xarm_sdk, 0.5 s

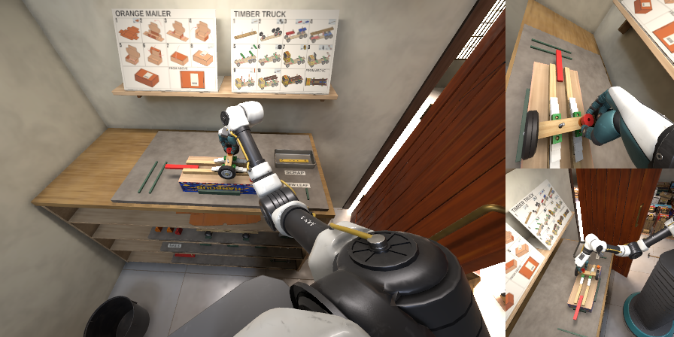R 614 -282 188, -1 0 -100, 94 33 0, 10, tips 14 29 124, 16 64 125, 6 44 69, -10 40 61, -21 40 55. Base. Head -33 46. Camera 61 -49 689, 59 -37 -72, -54 -84 0
arm.set_servo_cartesian([614.4, -282.2, 187.9, -179.8, -0.2, 109.5])
arm.set_gripper_position(89)
arm.move_thumb(13.8, 28.7, 123.8)
arm.move_index(15.7, 63.9, 124.5)
arm.move_middle(6.5, 43.8, 69.2)
arm.move_ring(-9.7, 40.5, 61.1)
arm.move_little(-20.6, 39.7, 55.0)
base.move(0.0, 0.0, 0.0)
head.move(-32.5, 45.9)

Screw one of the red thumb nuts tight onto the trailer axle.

arm.set_servo_cartesian([614.3, -282.6, 188.1, -179.9, -0.1, 42.9])
arm.set_gripper_position(0)
arm.move_thumb(17.2, 41.3, 120.8)
arm.move_index(16.9, 51.0, 120.8)
arm.move_middle(6.5, 43.8, 63.3)
arm.move_ring(-9.7, 41.4, 56.5)
arm.move_little(-21.0, 40.5, 51.9)
base.move(0.0, 0.2, 0.0)
